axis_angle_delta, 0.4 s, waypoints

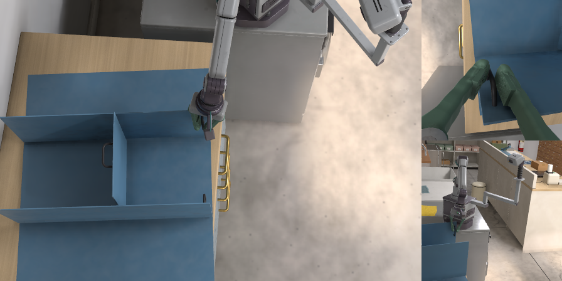R 428 278 192, 22 -1 -98, 56 -82 13, 9. Camera 750 773 1925, -17 -25 -95, -76 65 -3

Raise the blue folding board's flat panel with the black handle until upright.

position: 0.0 0.0 0.5; rotation: 0.23 -0.92 0.31 0.8; gripper: 1.8
